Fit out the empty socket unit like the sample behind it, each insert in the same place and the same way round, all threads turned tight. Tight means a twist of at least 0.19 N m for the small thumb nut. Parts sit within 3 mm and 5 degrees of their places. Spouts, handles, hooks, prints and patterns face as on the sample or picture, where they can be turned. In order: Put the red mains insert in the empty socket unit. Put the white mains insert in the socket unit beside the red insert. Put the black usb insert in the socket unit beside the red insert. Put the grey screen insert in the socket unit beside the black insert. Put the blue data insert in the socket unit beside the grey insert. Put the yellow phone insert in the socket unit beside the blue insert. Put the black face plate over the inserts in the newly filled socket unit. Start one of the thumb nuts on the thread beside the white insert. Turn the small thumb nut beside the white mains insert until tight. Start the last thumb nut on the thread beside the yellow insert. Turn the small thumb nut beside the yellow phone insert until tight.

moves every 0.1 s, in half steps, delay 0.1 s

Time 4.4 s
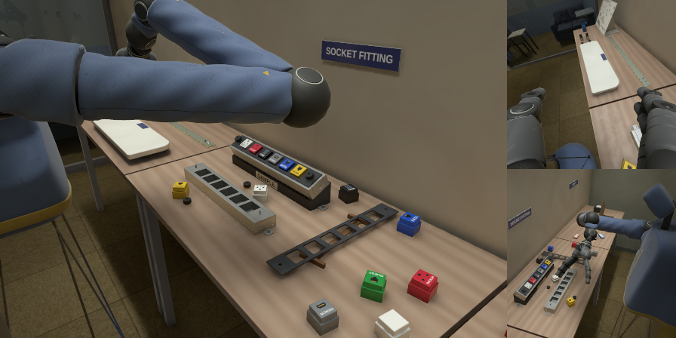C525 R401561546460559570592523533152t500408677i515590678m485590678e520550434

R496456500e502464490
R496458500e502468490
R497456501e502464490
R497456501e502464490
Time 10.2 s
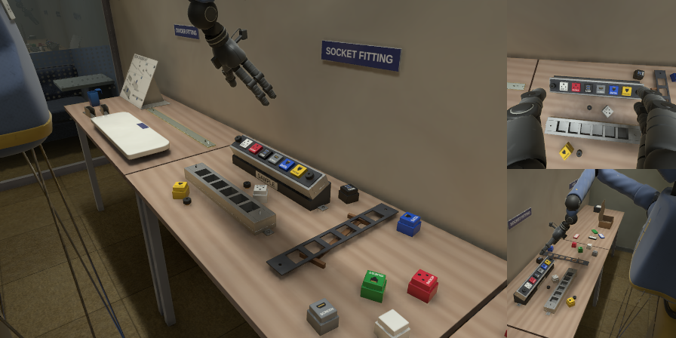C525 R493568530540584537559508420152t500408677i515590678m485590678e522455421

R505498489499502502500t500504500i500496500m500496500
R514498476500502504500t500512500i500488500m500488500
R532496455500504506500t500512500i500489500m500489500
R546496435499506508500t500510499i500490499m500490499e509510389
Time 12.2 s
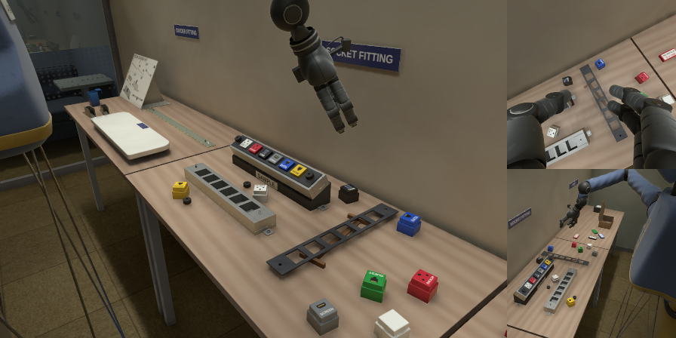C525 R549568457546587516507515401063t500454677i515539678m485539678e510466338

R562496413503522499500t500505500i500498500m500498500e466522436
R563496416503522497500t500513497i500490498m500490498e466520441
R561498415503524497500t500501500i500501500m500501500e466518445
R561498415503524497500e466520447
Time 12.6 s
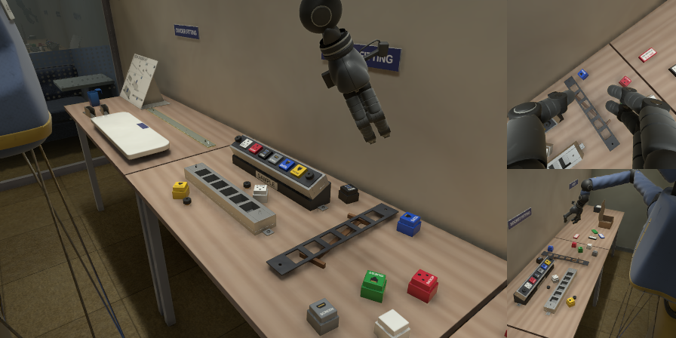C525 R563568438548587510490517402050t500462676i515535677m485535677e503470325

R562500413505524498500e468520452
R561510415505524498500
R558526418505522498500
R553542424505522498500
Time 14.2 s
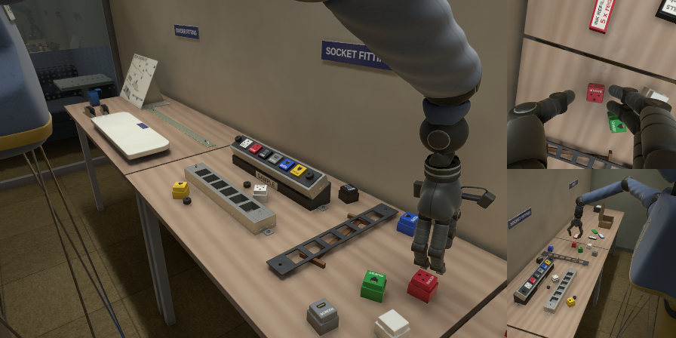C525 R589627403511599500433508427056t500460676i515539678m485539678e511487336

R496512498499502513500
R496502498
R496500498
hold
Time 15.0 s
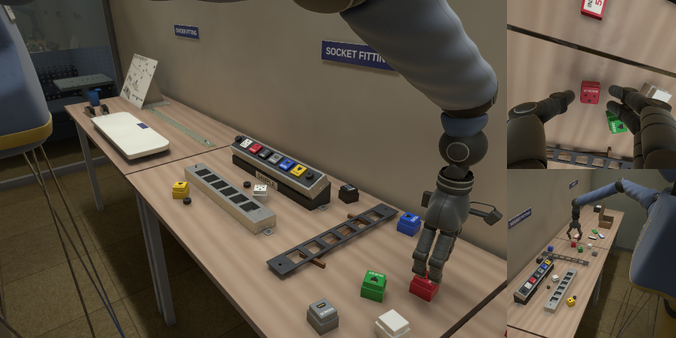C525 R589633403500600500431500428056t500460676i515539678m485539678e515489345

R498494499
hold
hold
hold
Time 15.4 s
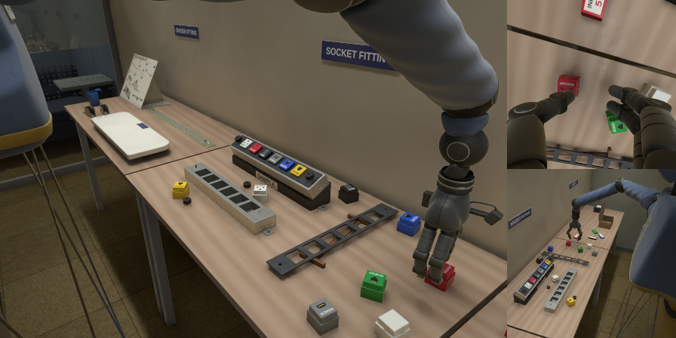C525 R590633403500600500431500428056t500460676i515539678m485539678e515489345

hold
R499486502
R502478505
R515474521500502500500
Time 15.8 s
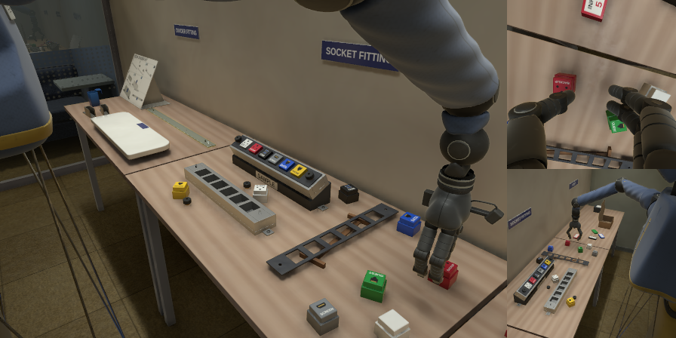C525 R590631403500600500431500428056t500460676i515539678m485539678e515489345

R529478536500506500500
R537492548500510500500
R536508545500510500500
R521514528501508498500
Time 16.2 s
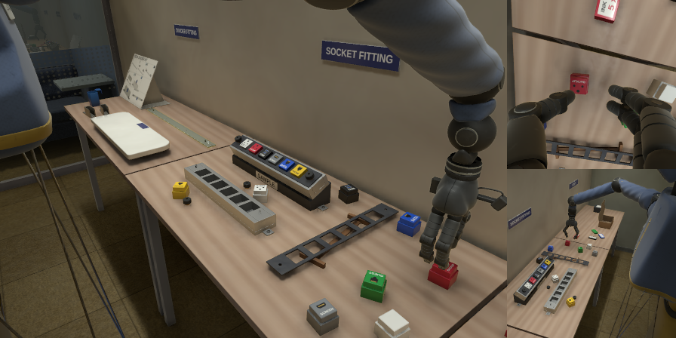C525 R596629410499600500427500431056t500460676i515539678m485539678e517489352

R507512509499508497500
R496506498
R496502500
hold
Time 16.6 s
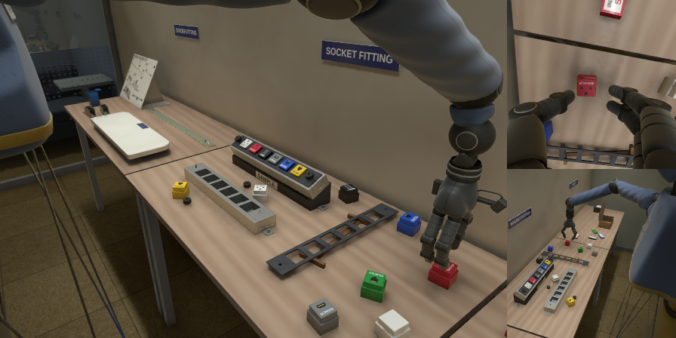C525 R598632413500600500424500435056t500460676i515539678m485539678e519491357

hold
hold
hold
R503504503t500504500i500496500m500496500
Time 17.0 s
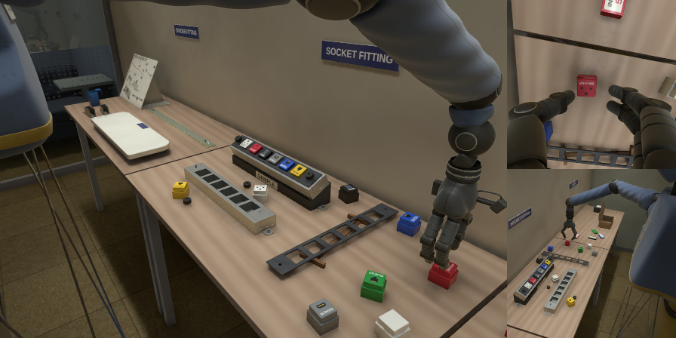C525 R599633413500600500424500434056t500460676i515539678m485539678e519492358

R508514508t500507499i500495499m500495499
R509530510500498500500t500503500i500497500m500497500
R509540510t500507498i500494499m500494499
R505536504t500499501i500500501m500500501
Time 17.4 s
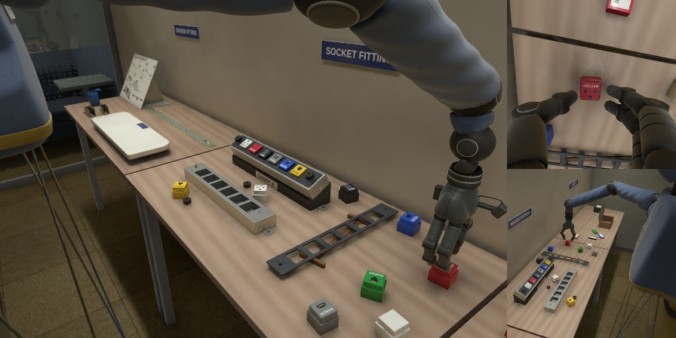C525 R601638414500600500425500434048t500465676i515535678m485535678e520494361

R501520503
R496508498t500497501
R496502500i500501500m500501500
hold
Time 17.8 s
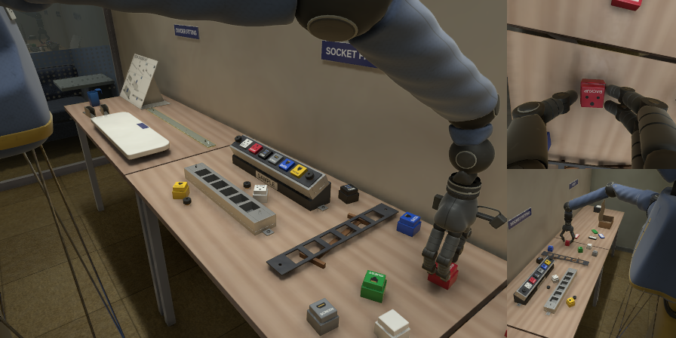C525 R601643415500600500425500434048t500464677i515534678m485534678e521498364

hold
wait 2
Rt500504500i500496500m500496500
Rt500505500i500495500m500495500
Rt500505500i500495500m500495500
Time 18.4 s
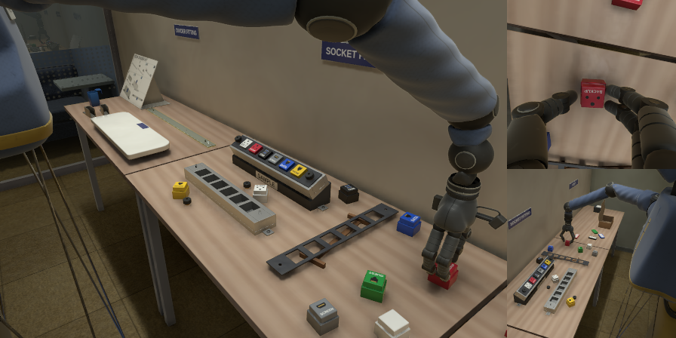C525 R601643415500600500425500434047t500465677i515534678m485534678e521498365

Rt500505500i500495500m500495500
Rt500505500i500495500m500495500
Rt500501500i500499500m500499500
Rt500506498i500496498m500496498
Rt500511496i500492497m500492497
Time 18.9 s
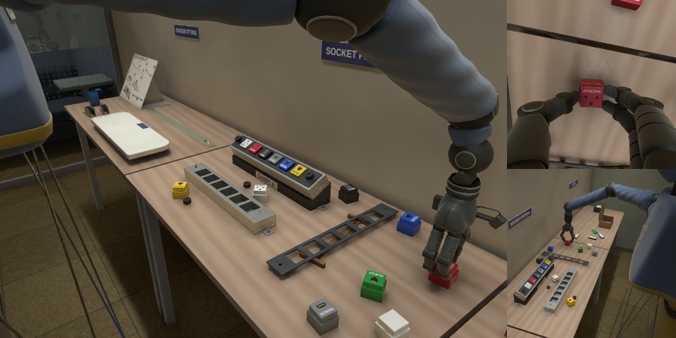C525 R601643415500600500425500434037t500469677i515529679m485529679e521498365

Rt500514495i500489497m500489497
hold
hold
R498482499
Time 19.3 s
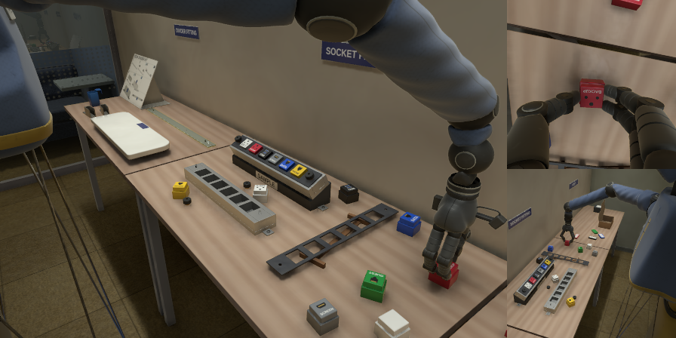C525 R601643415500600500425500434035t500471676i515529678m485529678e521498365

R498464499501500498500
R496436500501500492500e493468469
R489414500502502484500e486452440
R482396506503506471500
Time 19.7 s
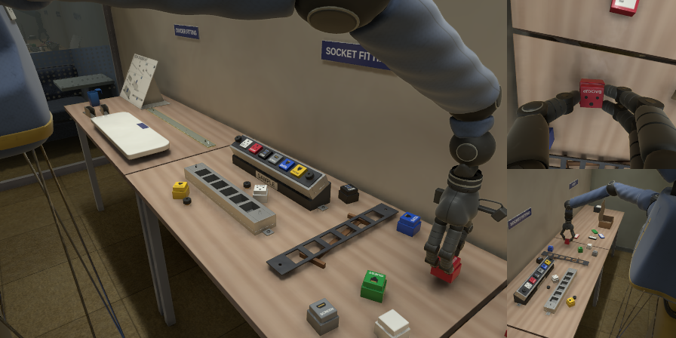C525 R602637415502600500425502434035t500471676i515529678m485529678e520494360

R472392515504510463500
R458400528507512455500
R444412542510514454500
R428432555514518460500
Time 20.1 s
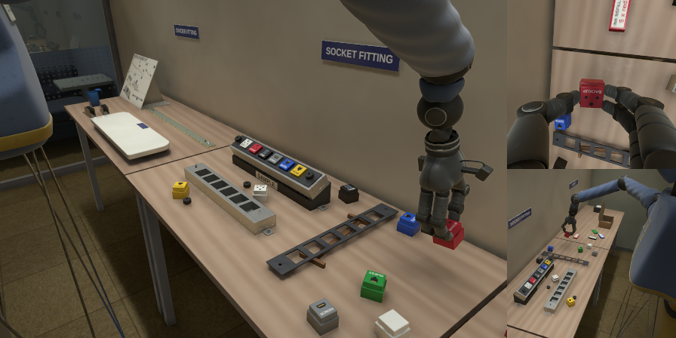C525 R597615418528596503424524439035t500471676i515529678m485529678e511484338

R420452564517520468500e477502462
R413474570520522482500e494500489
R410486571521522496500
R411494574520522504500
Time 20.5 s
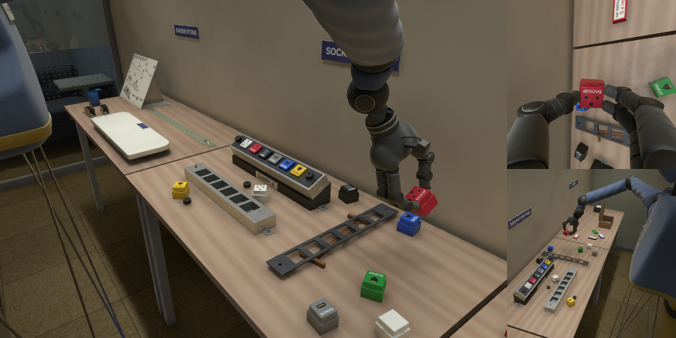C525 R582604430550586508425548454035t500471676i515529678m485529678e506483329

R412498572521522507500
R410500571520524508500e519510532
R410498571520524508500e522506537
R410496571520524508500e522506541
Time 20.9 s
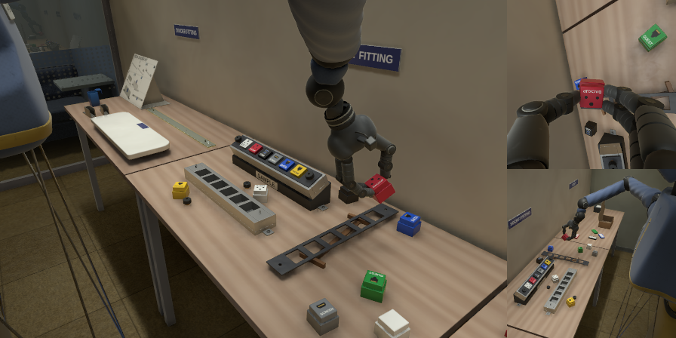C525 R563604445549586512417550476035t500471676i515529678m485529678e509485334

R410498571520522508500e522508541
R412498572521522511500e521506543
R412496572521524511500
R410498571519524512500
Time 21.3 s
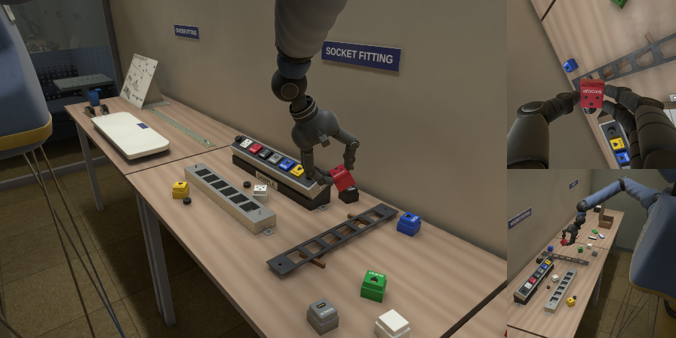C525 R545603460546587518412547498035t500471676i515529678m485529678e514485344

R410498571519522512500
R412496572521522513500e520512558
R410498571521524513500e521510565
R413496570519524512500e518514572
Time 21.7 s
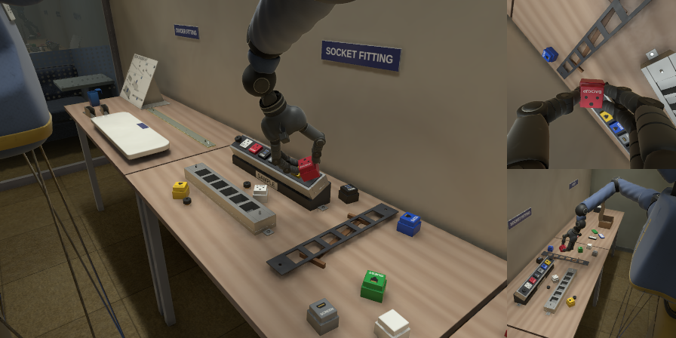C525 R526604475542588523410538519035t500471676i515529678m485529678e519488358

R412494572518524514500e520512573
R410500571519522517500e515518573
R410498571520522515500e513514573
R411498569517524516500
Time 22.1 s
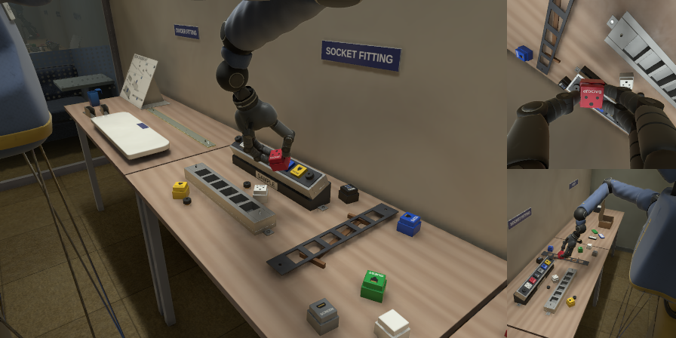C525 R506604492537588529412523542035t500471676i515529678m485529678e525491380

R412494572517524516500
R410502571517522518500
R412496572517522518500e503518581
R411498569516522519500e497518585
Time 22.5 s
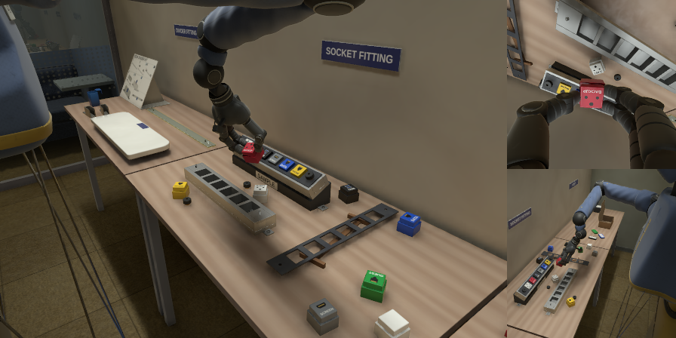C525 R490604505533588533418509557035t500471676i515529678m485529678e526494395

R410500571513522521500e495520586
R413508570505522524500e491524589
R417518572499520528500e485524589
R421544565492516529500
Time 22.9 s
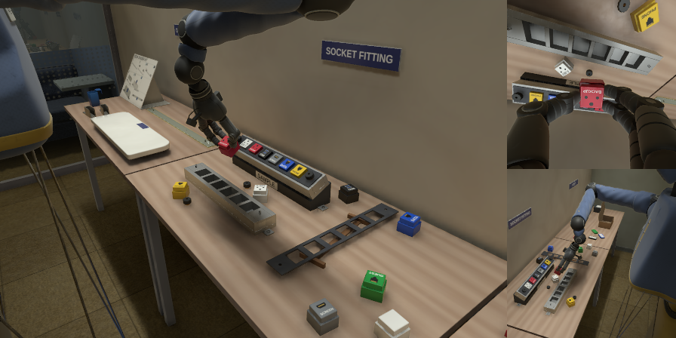C525 R472604520525590536429492570035t500471676i515529678m485529678e525497417

R434558555486514529500
R456574538483512525500
R476580521483508519500
R490562509486506514500e489540517
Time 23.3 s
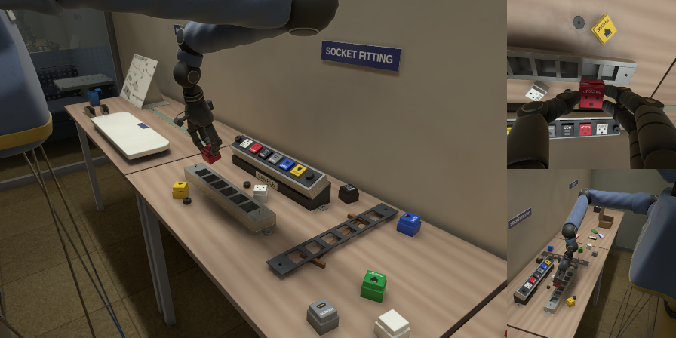C525 R458617531510596525439486578035t500471676i515529678m485529678e521506434

R497536501490504509500e494518508
R497516501
R498506499
hold
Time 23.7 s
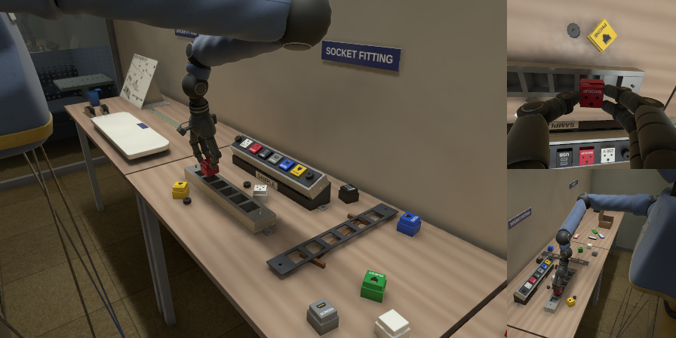C525 R457627532504598517443488581035t500471676i515529678m485529678e519512437

hold
R497498501
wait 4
R497500501
hold
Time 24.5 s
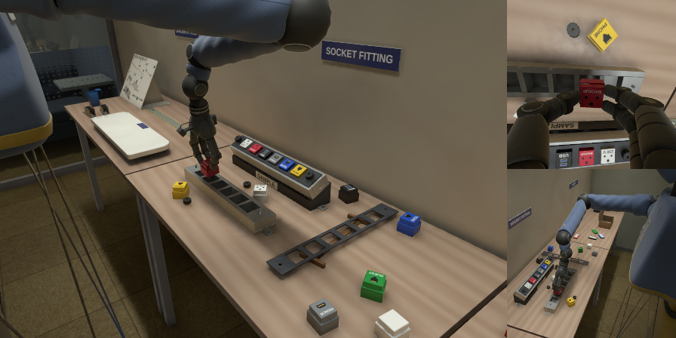C525 R457627532504598517443488581035t500471676i515529678m485529678e519512437

hold
hold
R501506498499502502500
R502514496500502504500
R501518498
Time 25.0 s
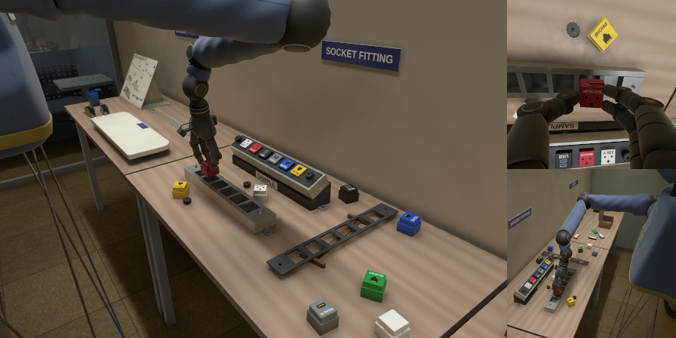C525 R457628532503598517443488581035t500471676i515529678m485529678e519513437

R500514500
R497510497498500499500
R495506496496500500500
R497504501488500502500
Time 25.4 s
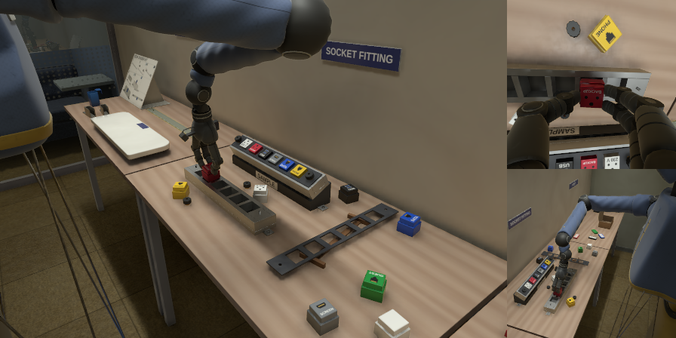C525 R458632532502599517444487581035t500471676i515529678m485529678e519515435

R499508508481500503500
R498512510480500502500e484488560
R498516510482500501500e487476557
R499514508488500502500e489480543
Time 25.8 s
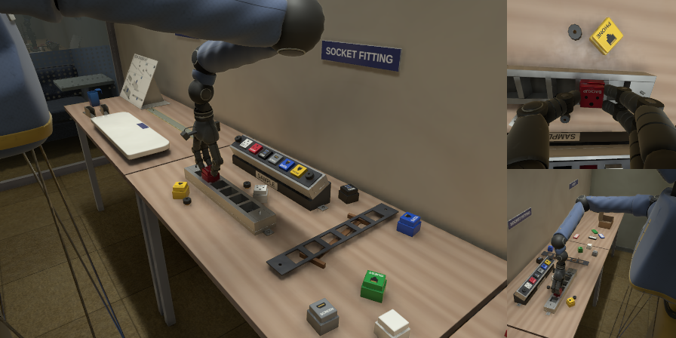C525 R457634533500600507444494582035t500471676i515529678m485529678e517514443

R500514504493500501500e493486527
R499512502e497494514
R497510501
R497506501
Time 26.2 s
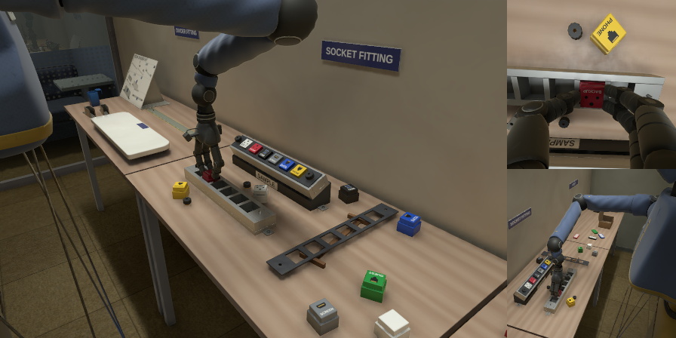C525 R458638533499600500444499583035t500471676i515529678m485529678e515511450

hold
hold
hold
Rt500506499i500494499m500494499
Rt500500501i500499500m500499500
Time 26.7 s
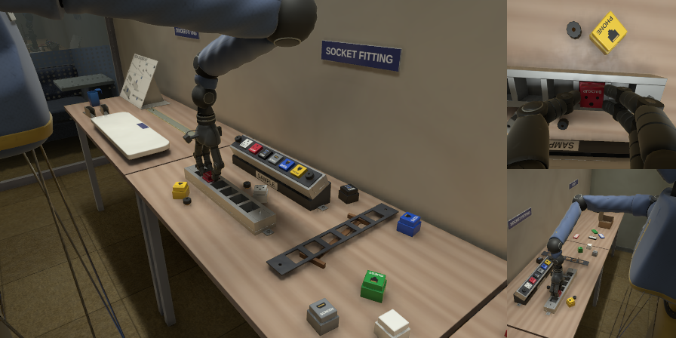C525 R458639534499600501444499583035t500471676i515529678m485529678e515511451

Rt500499500i500501500m500501500
Rt500498499i500503500m500503500
Rt500497499i500504500m500504500
Rt500492500i500508500m500508500
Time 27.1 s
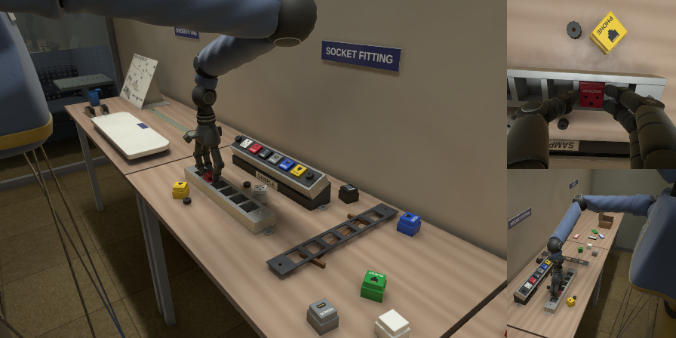C525 R458639534499600501444499583039t500469676i515530678m485530678e515511451

hold
hold
Rt500497500
hold
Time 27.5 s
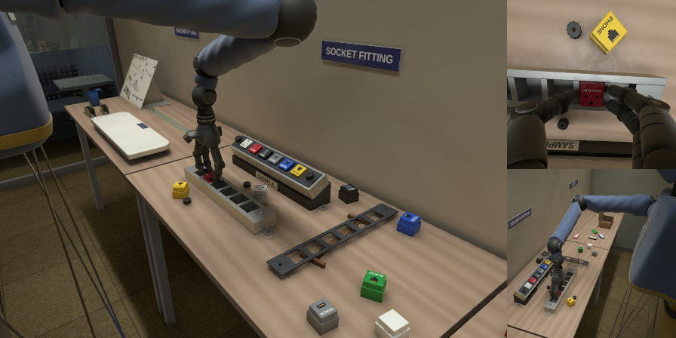C525 R458639534499600501444499583055t500461676i515538678m485538678e515511451

R498490499
R498480499
R498458499503502497500
R498432499509506493500
R507414492520510489500
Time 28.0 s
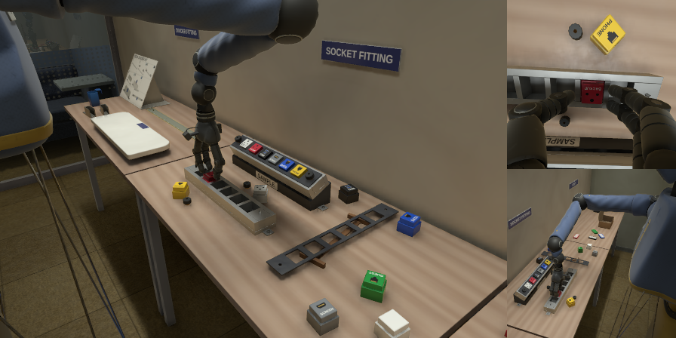C525 R458635533499600502444498583056t500460676i515538678m485538678e515509450

R520406482530518484500e531450424
R542414472536524480500e533456403
R560430464537526478500e530472391
R576456458534528481500e523494380
